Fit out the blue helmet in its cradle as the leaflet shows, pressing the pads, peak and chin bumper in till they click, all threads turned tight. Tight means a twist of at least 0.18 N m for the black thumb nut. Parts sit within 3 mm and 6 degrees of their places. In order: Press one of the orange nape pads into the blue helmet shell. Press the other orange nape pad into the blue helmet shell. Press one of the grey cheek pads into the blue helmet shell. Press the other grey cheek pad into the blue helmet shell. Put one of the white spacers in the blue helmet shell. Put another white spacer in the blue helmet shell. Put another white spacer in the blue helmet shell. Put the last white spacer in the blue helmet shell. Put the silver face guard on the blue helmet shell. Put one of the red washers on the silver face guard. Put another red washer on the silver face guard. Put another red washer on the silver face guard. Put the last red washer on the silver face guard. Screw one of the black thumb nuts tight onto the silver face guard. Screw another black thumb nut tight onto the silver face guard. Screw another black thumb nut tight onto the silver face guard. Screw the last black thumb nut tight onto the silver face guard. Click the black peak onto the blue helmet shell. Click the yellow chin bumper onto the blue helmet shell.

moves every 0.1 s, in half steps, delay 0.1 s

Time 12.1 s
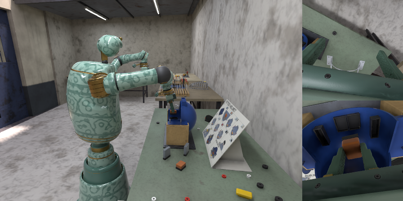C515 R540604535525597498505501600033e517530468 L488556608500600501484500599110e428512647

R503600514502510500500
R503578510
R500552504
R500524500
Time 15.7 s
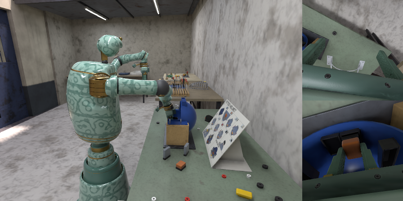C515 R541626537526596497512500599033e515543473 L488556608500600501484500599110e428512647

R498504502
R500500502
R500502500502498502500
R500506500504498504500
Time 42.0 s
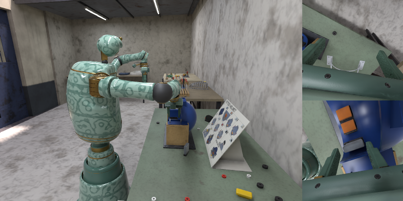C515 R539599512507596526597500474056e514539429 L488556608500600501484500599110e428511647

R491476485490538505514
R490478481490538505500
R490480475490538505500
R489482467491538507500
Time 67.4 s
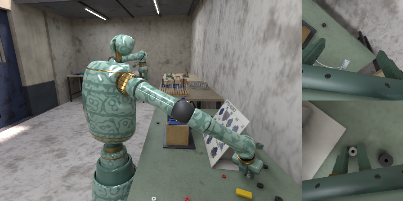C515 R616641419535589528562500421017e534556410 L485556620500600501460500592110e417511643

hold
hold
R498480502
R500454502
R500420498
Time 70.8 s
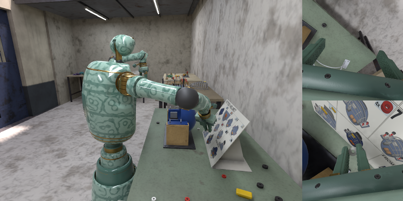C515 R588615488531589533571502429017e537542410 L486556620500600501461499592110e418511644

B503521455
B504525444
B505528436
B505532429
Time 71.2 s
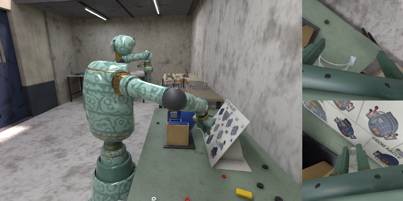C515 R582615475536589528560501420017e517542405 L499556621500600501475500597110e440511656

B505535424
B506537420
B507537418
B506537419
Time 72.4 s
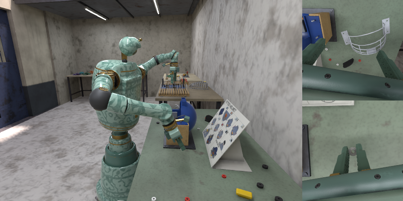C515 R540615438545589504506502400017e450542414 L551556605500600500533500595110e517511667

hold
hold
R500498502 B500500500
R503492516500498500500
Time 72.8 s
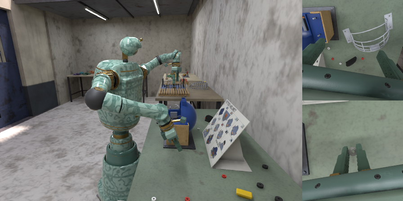C515 R537615437545589502502502400017e446542416 L554556603500600500536500593110e522511667

R507482536500496500500
R513464559500496500500
R519450579500494500500
R520442589500494500500
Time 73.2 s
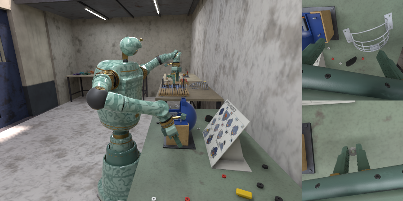C515 R539610445545589503504502400017e450541417 L554556603501600500536500593110e522511667

R520440591
R520442591500496500500e560472517
R520444591
R520444593
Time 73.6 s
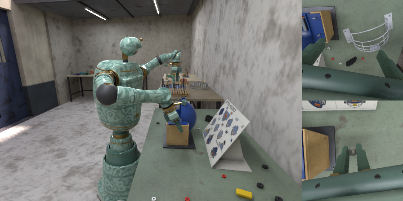C515 R543597464545589505508501400017e462535420 L554556603501600500536499593110e522511667

R519448595500498502500
R517454597500496502500
R517464597500496500500
R513498583500492500500
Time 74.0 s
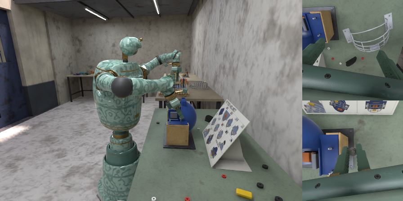C515 R547587484544589505509501400017e477530428 L554556603501600500536499593110e522511667

R510530567498490500500
R505544538500492500500
R501540514
R498522500
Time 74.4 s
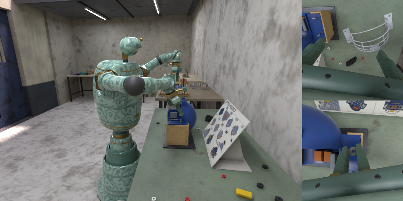C515 R548591496544590506514500401017e484533433 L554556603501600500536500593110e522511667

hold
hold
hold
R500504500500500498500
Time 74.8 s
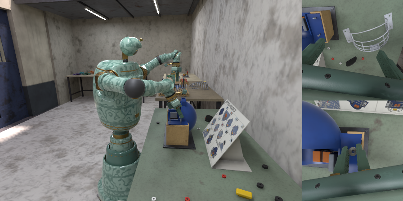C515 R548594496544590507515501401017e484535432 L554556603501600500536500593110e522511667

R500506500
R500510502
R500514500
R500520500
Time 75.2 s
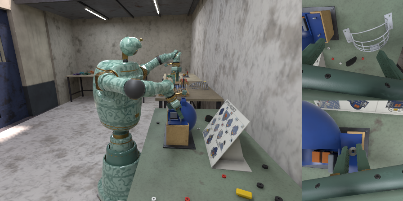C515 R548596496545589507515500401017e484536433 L554556603501600500536500593110e522511667

R500526500e504506504
R500528500e504508504
R500526500
R498520500
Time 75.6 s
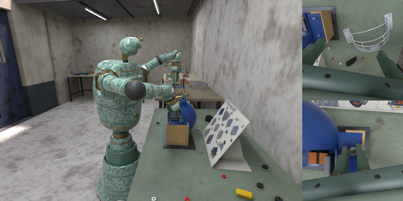C515 R549602496545589507515500401017e484538433 L554556603501600500536500593110e522512667

R498514500
R500506500
hold
hold
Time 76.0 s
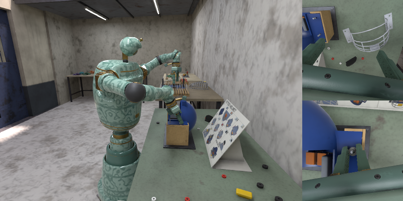C515 R548604496545589507515500401017e484540433 L554556603501600500536500593110e522512667

R500500500498500500511
hold
R500500500500500500500
hold
R500490500
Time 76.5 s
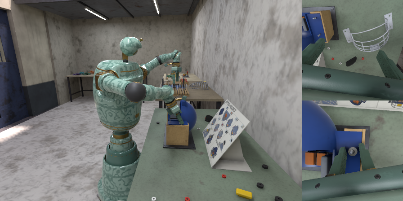C515 R548604496545589507515500401028e485540433 L554556603501600500536500593110e522512667

R500470500
R498444496498500504500
R491420489499500512500
R481420466498500518500
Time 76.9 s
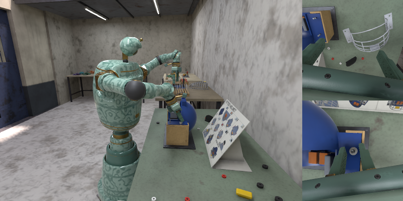C515 R548596495543590506515500401028e484533433 L554556603501600500536500593110e522512667

R468442433496500522500
R459470405496500520500
R455488396498500518500
R454502394499502514509
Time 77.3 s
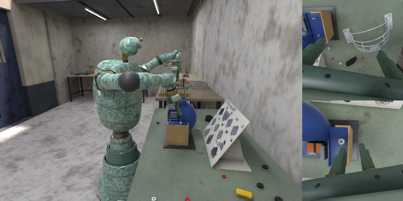C515 R543586483531595504515499401028e477527428 L554556603501600500536500593110e522512667

R455514396499502512500
R455522396499500508500
R457524397499500506500
R455528398499500506500
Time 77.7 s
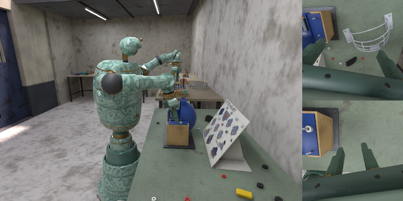C515 R534588462524597504515500401037e460528420 L554556603500600500536500593110e522512667

R455530400e428506484
R457530401498500504500e433508488
R459530403e439514491
R457534401498502504500e447516495
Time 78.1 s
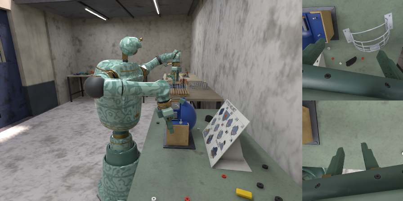C515 R523594438520598504515501401037e442531415 L554556603501600500536500593110e522512667

R459534401
R459536403498500504500
R457536403
R459540403498500504500
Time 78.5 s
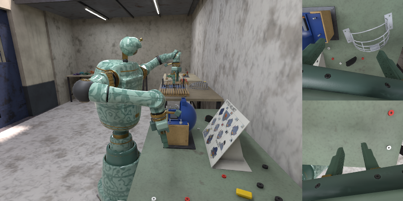C515 R516601420518598503515501401037e435534415 L554556603501600500536500593110e522511667

R459542403497500506500
R464548409497500508500
R466558413497500510500
R471570426497500514500
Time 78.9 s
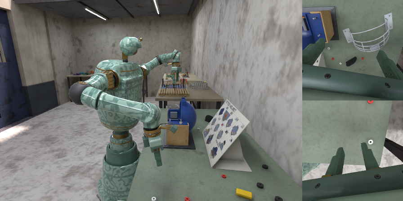C515 R507612398513599502515500401037e433537415 L554556603501600500536500593110e522511667

R477580444496502518500
R485574465496502518500
R493556485497500512500e543516504
R498534496
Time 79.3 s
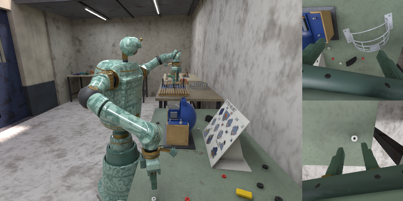C515 R502627387501600501514500401037e443542416 L554556603501600500536500593110e522511667

R500514500498500502500
hold
hold
hold
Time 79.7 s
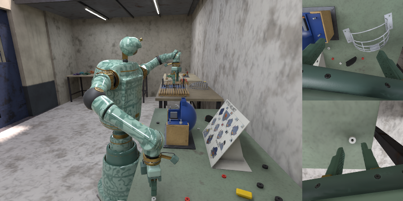C515 R502630387500600500515500401037e444542416 L554556603501600500536500593110e522511667

R502516502
R504534502
R504546500
R502546500500500498500
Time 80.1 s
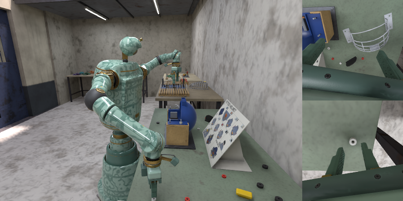C515 R503635387499600500515500401037e447545417 L554556603501600500536500593110e522511667

R500536500
R500524500
R502512500
R500504500
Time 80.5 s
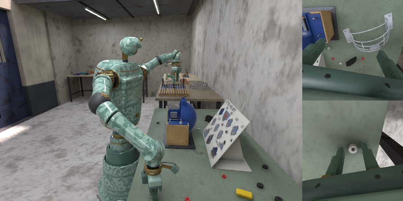C515 R503642387500600500514500401037e449548418 L554556603501600500536500593110e522511667

hold
R500498500500500500464
hold
hold
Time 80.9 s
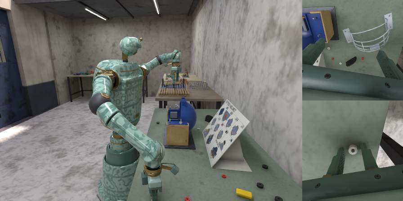C515 R503642387500600500514500401019e449548418 L554556603501600500536500593110e522511667

hold
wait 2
R500482500
R500458502
R501432512
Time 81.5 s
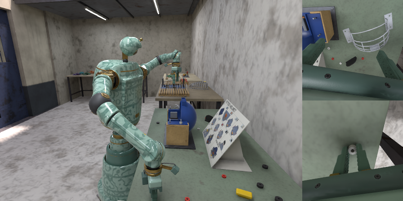C515 R503641387500600500514500401017e449548417 L554556603501600500536500593110e522511667

R506416528
R515418555
R521432578
R524444592
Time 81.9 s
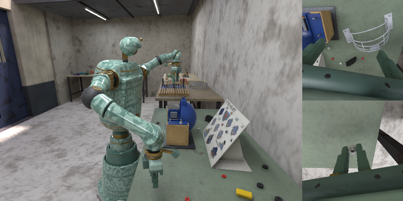C515 R505625393501600499515499401017e442540416 L554556603501600500536500593110e522511667

R527448596
R527452596e514474501
R527452598e522474502
R527452598e522482502
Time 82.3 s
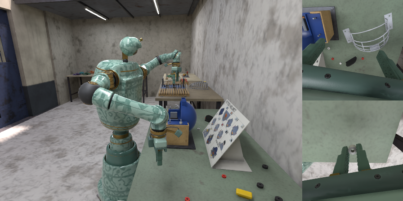C515 R511613414500600499514499401017e442534415 L554556603501600500536499593110e522511667

R527454600e528486503
R525456598
R525454598
R523454598
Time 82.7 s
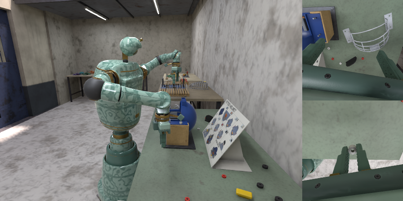C515 R515604432500600499514499401017e447531416 L554556603501600500536499593110e522511667

R523454598
R521454601
R521456601
R521456601
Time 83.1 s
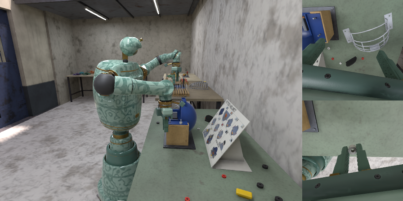C515 R520594453500600499514499401017e457527419 L554556603501600500536499593110e522511667

R521458599
R521462603
R523470604e574478546
R525484604e579484555
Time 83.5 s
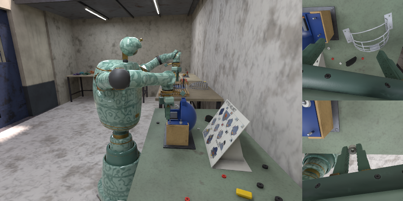C515 R524586474500600499514499401017e471523425 L554556603501600500536499593110e522511667

R525500602
R519530583
R515554555502500500500
R508556527
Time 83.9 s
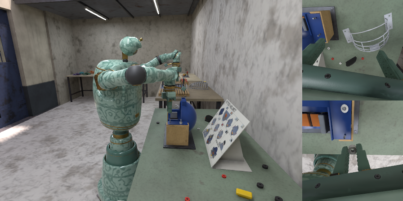C515 R529586494500600499514499401017e487522437 L554556603501600500536499593110e522511667

R503542508
R500522500
hold
hold
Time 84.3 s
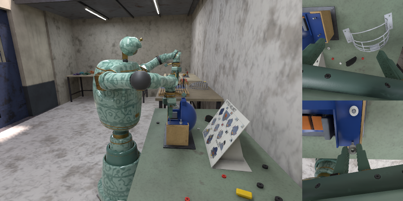C515 R530595498499600500514500401017e490528439 L554556603501600500536500593110e522511667

hold
R500504500500498500500
R500508500
R500512500
R500514500
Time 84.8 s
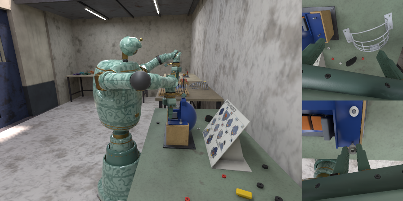C515 R530596498500600500515500401017e490528439 L554556603501600500536500593110e522511667

R500518500
R500524500
R500528498
R500528500
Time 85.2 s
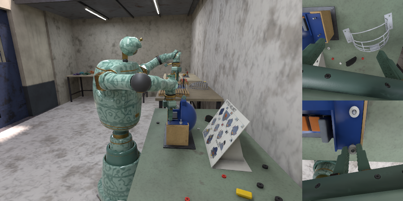C515 R530600498499600500515500401017e491530439 L554556603501600500536500593110e522511667

R498520500
R500512500
R500506500
hold
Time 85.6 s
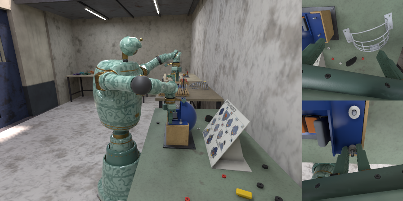C515 R530604498500600500515500401017e491533439 L554556603501600500536500593110e522511667

hold
R500502500500500500510 L509514489500504500500
R500498498 L518530476500508500500e527510484
R500480498 L532552459500516500500e545518470
